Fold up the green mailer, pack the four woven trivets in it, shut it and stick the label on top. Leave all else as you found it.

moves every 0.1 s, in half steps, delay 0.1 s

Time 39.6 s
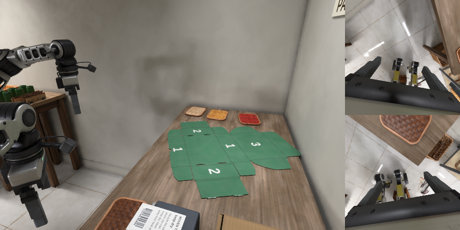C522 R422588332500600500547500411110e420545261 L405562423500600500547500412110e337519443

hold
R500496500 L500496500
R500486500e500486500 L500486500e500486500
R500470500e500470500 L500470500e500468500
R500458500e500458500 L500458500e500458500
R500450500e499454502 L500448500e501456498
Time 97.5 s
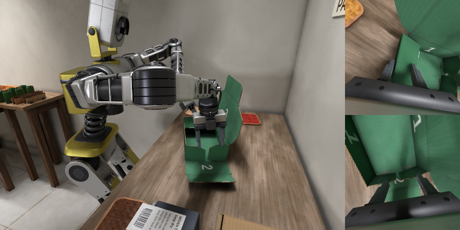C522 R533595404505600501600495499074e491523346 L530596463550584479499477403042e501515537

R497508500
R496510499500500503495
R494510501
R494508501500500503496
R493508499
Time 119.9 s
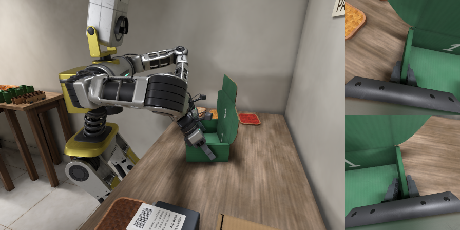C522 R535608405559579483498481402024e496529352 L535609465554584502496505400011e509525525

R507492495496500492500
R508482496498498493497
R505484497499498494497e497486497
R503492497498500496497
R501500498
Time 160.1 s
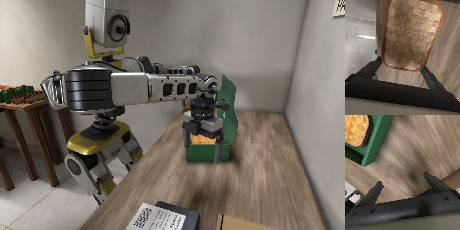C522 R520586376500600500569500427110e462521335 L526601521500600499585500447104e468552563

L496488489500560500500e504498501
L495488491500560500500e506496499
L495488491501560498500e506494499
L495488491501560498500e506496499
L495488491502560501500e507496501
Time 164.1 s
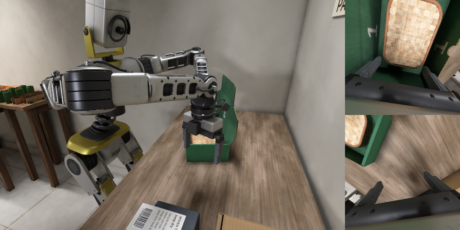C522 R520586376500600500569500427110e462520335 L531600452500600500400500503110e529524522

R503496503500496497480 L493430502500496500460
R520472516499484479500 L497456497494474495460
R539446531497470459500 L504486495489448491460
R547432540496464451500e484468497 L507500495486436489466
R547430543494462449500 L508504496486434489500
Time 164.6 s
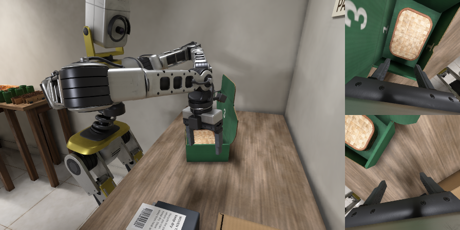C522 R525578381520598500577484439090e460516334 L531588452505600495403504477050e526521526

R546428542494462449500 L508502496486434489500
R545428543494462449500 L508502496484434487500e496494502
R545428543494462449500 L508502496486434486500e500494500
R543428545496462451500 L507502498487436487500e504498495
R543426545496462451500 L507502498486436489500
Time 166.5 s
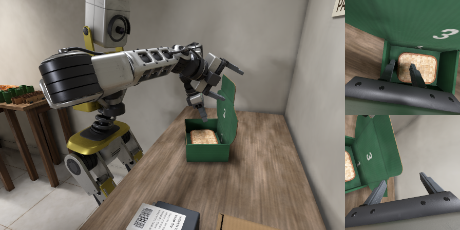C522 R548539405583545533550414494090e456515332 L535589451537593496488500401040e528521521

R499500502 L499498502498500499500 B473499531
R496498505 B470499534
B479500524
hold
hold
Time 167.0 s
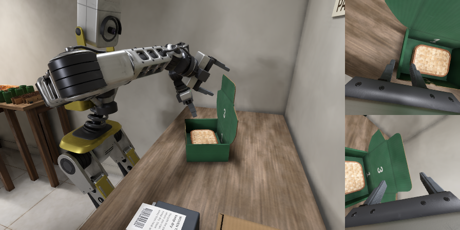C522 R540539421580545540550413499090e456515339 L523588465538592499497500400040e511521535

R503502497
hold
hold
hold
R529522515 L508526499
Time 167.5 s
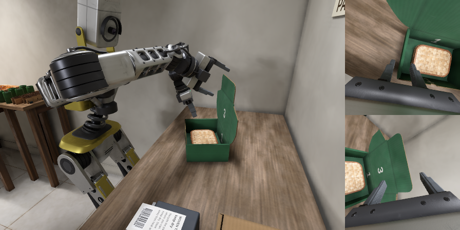C522 R541539420579546540550414499090e456515339 L524589465538593499497500400040e511521535

R552544528500502500500 L514550498
R549556532 L518562499
R528546520 L517556498500502500469
R511526509 L508536499
L503514500
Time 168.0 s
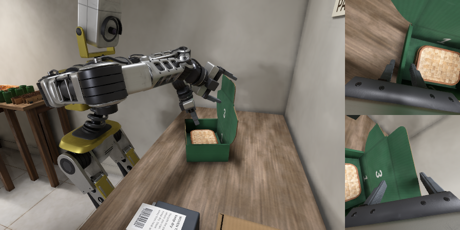C522 R550549426580546540550414498090e464521345 L527600464537593499497500400028e513527533

L500504500499500502497
R497500500 L500506500
R487502500
R474506500500500497500 L500506500500500500500
R467510499500500484500
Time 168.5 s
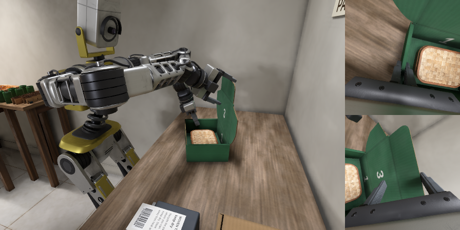C522 R548550426580545540550413498090e464523344 L528601464538593499497500400009e513528533

R464514500498500473500
R466518501498500468500
R470522502499500469500
R476522501500500472500
R483524502497500475489
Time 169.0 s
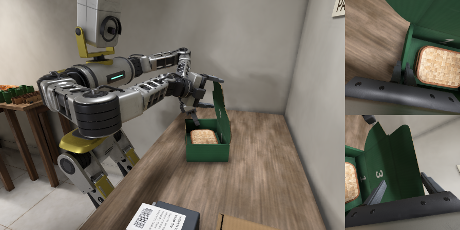C522 R539552426589522539524403499092e460540339 L528601464538593499497500400009e513528533

R493528502498500478500
R499538502498498483482e490552502
R502550501499498492500e489546501
R504550501498500496489e492540504
R500542503499500502500e495526503
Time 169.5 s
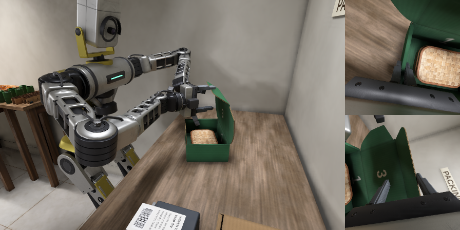C522 R537556426592504539505400499071e457552339 L528601464538592499497500400009e513528533

R502542504500500510489e502510507
R510536503501500518500
R522534502500500526490
R531534499500500528500
R534534499500500526500
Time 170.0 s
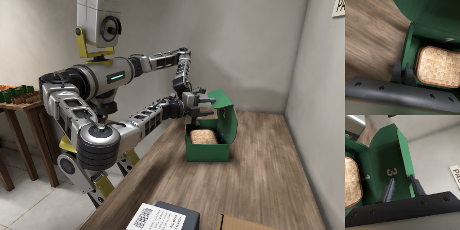C522 R539565427591512539514401499041e458553340 L528601464538592499497500400009e513528533

R526526500499500517500
R507512501
R475484503500500510500
R450456501500500516540 L500506500499500502531
R458440497503502531540
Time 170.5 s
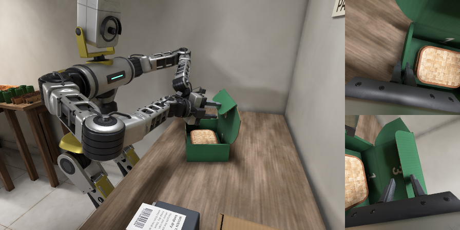C522 R541567427589524539527404499041e461548341 L528601464538592499497500400009e513528533

R476436491508504545532
R487442482516510551500e490384500 L493474499
R491456467524518553500e481414495 L482434501500502500540e488464508
R493468458530524555500 L478410502497504500540e478452524
R494472457530526555500 L484404507494508501520e467464541
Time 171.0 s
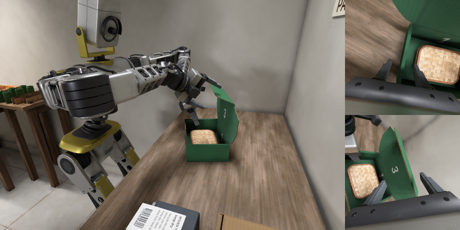C522 R534553422577552537560422485091e458522338 L526596464537593498497499400070e512525534

R495472458530526555500 L493406515488514503500e452482564
R494472459533526555517 L502406520481520505500
R499480463533526555500 L507406521478524505500
R508490465531524553500 L509406520477526507517
R519498469530524555500 L518408519475528506500
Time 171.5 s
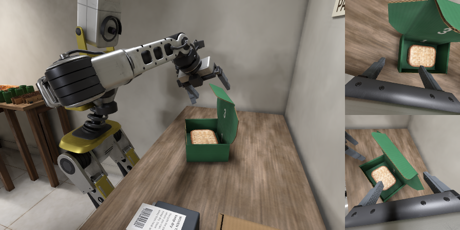C522 R534545410550576541581474448108e456518338 L524567469532592478480483403104e495522554

R528504474530526555500 L527412517472530506500
R533510475531526553500 L546430506472532506500
R536510475531526553500 L571454495471532507500
R537508473530526552500e542508547 L585474486471532507500
R537506476528526551500e543506555 L589482484472532506500e533494475
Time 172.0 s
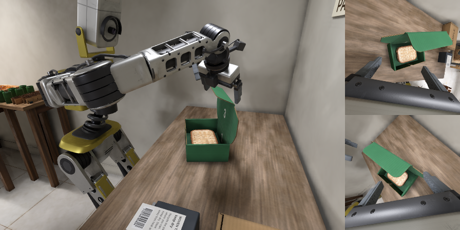C522 R541546403524581554569526432108e464521345 L535549471518585450459460418107e491525558

R528504481523522539500 L570488489478524502500e527488476
R513504490511512519500 L535494495e512492489
R504500495 Le501500498
R501498498498500499500
R501500498 L500502500500500500500
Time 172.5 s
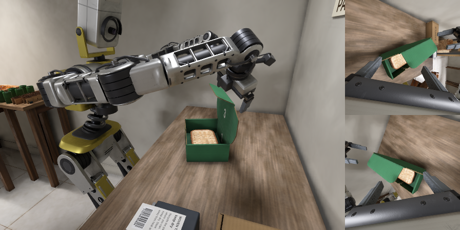C522 R546547400510576564547553430108e471522355 L548547469506576435448447433107e496524554

hold
hold
hold
R518526519506506502500 L515528478497492503500
R533552539509510505497 L525552459493486505500
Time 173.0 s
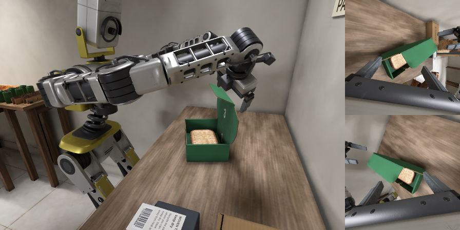C522 R546547400510576564547553430108e471522354 L549547468506576435448447433107e496524554

R527558543505508504500 L522556456496490505500
R512542533496504499500 L508540468503496500500
R493524518484496495500 L491524483514504496500
R485516506474490494496 L484516495523510493494
R484512500471490492500e495474496 L484512500529508490500
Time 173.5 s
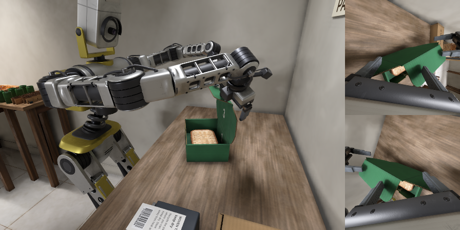C522 R550558408512579561546550426101e474527358 L551558460508579439451450429107e501524549

R484514500469496491495e490472490 L484514500531504487490
R484516500470504486500e483472479 L484514500530496485500
R487516500473512489493e481470482 L486514502526488487493
R486510499483520499500 L486508502517480498500
R484506500493526515496 L484504500507474513496
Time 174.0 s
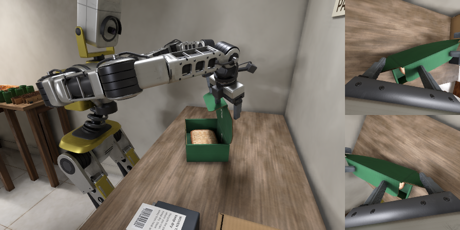C522 R546561408521590538547525415089e471520355 L547561460519590461449475418088e503519545

R483506502500528526500 L484504497502472527500
R483506505505528532492 L483504496497474533492
R483504512513524538500 L482502491490478538500
R485504516519518541486 L483502486483484540487
R489504520526508531500 L485502483475490531500
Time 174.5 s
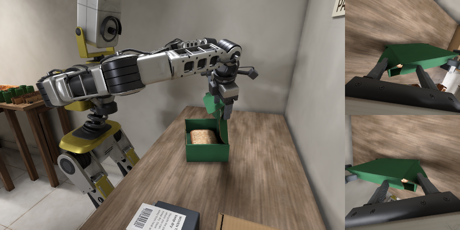C522 R541561410505592540519538409066e472518358 L542561459503592461477462410066e505518543

R491504518529506518488 L490504484471494520488
R486504517524516514500 L484504485476486517500e488512518
R480506512516524515500 L478504490486476517500
R470510509513510513500 L466510491489490514500
R458518507513488506500e484514472 L457516496488514506500
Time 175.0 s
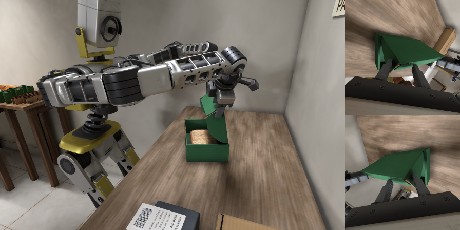C522 R537562412497583556500556417053e473524356 L538562457494583445496445417053e502521547

R451528504503458493500 L450526498495544493500
R446536503491436483500 L446534500507564482500
R451542504478432482500 L449542500519566479500
R455546508470440483500 L456544498529560480500
R461546510467454487500 L463544496532546485500e533474452
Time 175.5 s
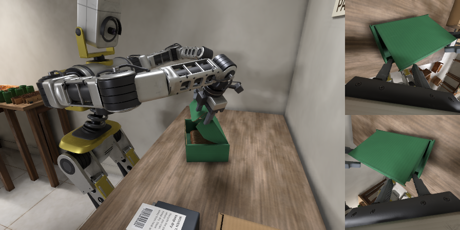C522 R524570412482588543541547422053e471526352 L525570458480589458455454424052e503524547

R468542511468470489500 L469542493532530489500
R479538514478502490500 L478536490522498489500
R489534517489532488500 L487532484510470485500
R495530519497542485500e485492480 L492528481503458484500
R498524519501540486500e485488483 L495524483498460486500
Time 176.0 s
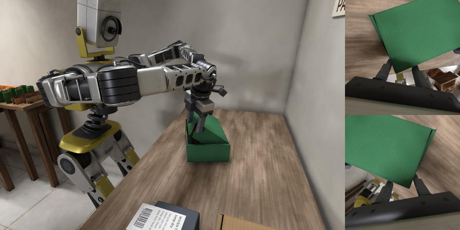C522 R518580413491597521545522414053e470523353 L519580457490598480450478416053e509519538

R497514516503524493500e492494491 L496514486496476492500
Re498498499
hold
hold
R503498512503506500500 L503498490496494502500
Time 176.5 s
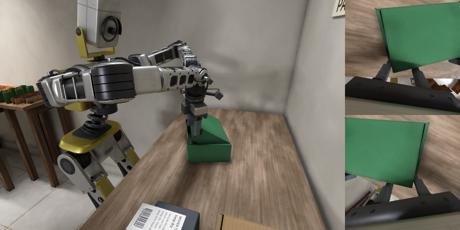C522 R517583414499598521533520408053e468521350 L518583456498598480462481409053e509519538

R504498511503514503500 L504498488497486503500
R504498514503516505500 L504498488496484505500
R506498512502514504500 L504498488496484505500
R504498511503510503500
hold
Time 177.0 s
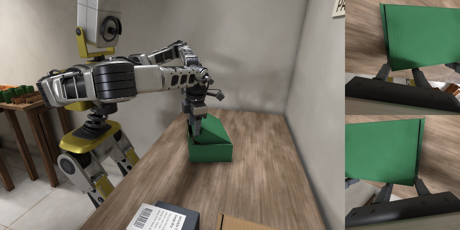C522 R518583414499598520522520404053e469521351 L519582455498598479474479406053e509519537

R501498508503500500500 L502500491
hold
R501502508503500497500 L501504493498500496500
R498520509502506481500 L498520493498496480500
R495536506502508463500 L492536494497494462500
R489540504500496459500 L488540496497506459500e504500495
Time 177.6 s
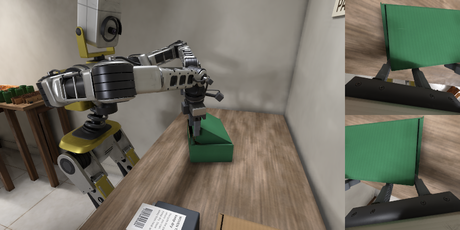C522 R518584414505598520520519404053e468521350 L519584455504598480475481405053e509519537

R489534504499484466500 L490534497499516466515e506502492
R495520503501486480500 L496518499501514480500
L494496501
L487460510505504504500
L482434516510506510500
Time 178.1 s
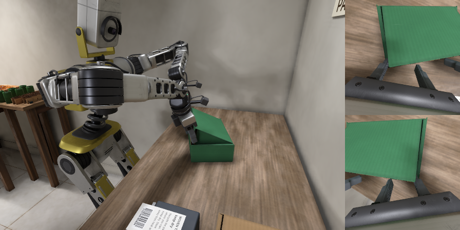C522 R516591415527594522530513406052e463522344 L516590455526594478464488407068e510519536

L498436509511508512500
L523456493508506509500
L551484474e513484472
L567508464
L551530472
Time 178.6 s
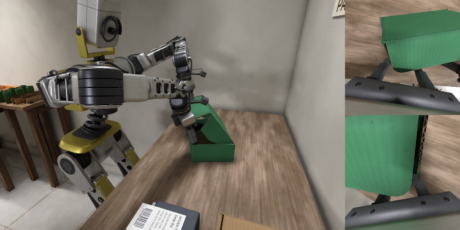C522 R516591415527594522530513406052e463522344 L520578454518597484461492408068e509513534

R500502500500500500516 L524542486500500500500
R500496500 L507530498
R497488497 L503512500
R489460491 L500504500
R482436481497500500472 L500506500502500501500
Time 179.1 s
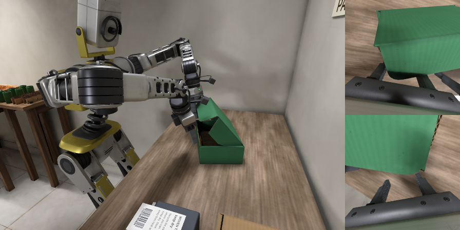C522 R516590415527594522530513406068e463521344 L527584450518597484461492408068e512515530

R486432460494498501500 L497512497510506510500
R494446444493494502500 L494518495519512518500
R505466427490490502500 L493520492522514523500
R511478416486490502500e466488478 L492522494521514522500
R513482413486488502500 L494530495513510513500
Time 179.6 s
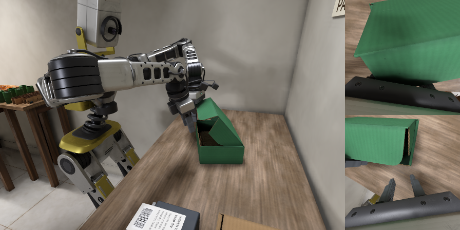C522 R513576403526595518534508406040e454516337 L526588450506600494455498411068e515516522

R512482418486490502500 L494536498506504505500
R507490449490494502500 L497532500e505508491
L500522500e503504497
R501500498 L502514501e501504498
hold
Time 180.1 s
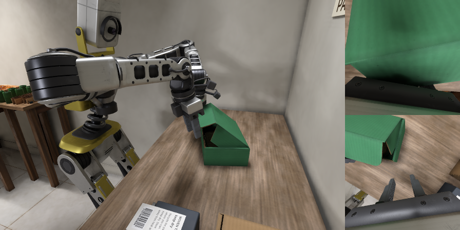C522 R515572387523597511540500409040e449515334 L525595449501600500451501413068e518518517

hold
hold
R518488522497468507530
R537474543492438517500
R547470553491426521500
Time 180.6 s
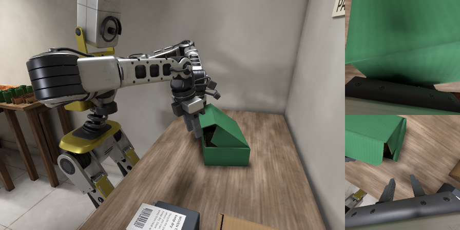C522 R517571388521597511548500412049e451515335 L525595449501600501451501413068e518518517

R546476555492424522500e581494585
R550488563491424521500
R555500569492424519500
R554516567493432518500
R549526560493440515497
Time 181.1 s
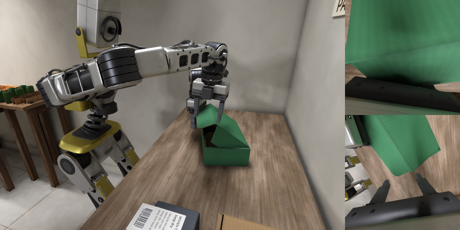C522 R531567406491599507595511470070e477517368 L525595449501600501451501413068e518518517

R532536541496462512500
R513544516497484507500 L499504502
R504534498 L489496507
R501514498500500500500 L478486518497502503508
L474476546493516499500
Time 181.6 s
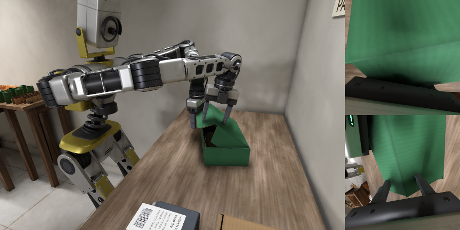C522 R536575413481598501598519492067e482523381 L523594450501600501451501413068e517517519

L481472572487534494500
L510480574483548492500
L538490558482556491500e451526594
L555496547480560489500e454526573
L561498542480560489504
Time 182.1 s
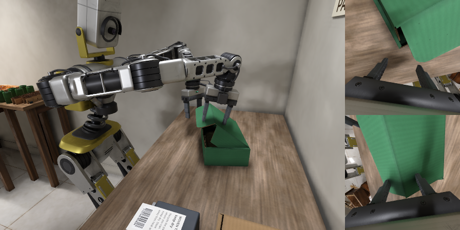C522 R536575413481598501598519492067e482523381 L524589465504599488426495434076e507521541

L566500527480560489500
L570500505479560488500
L576502476479560488500
L578504450482560488500
L561516446485546490500
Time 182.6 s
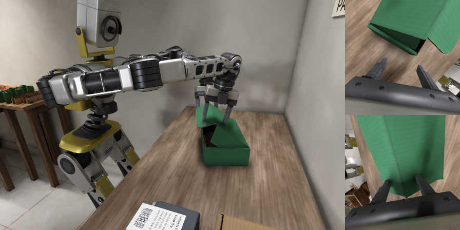C522 R536575413482598501598519492067e482523380 L542589469501594466401495484080e503527547

L538530456491528492500e532510457
L517534475495514496500e517508475
L505528491e508510491
L500518500e501504498
hold
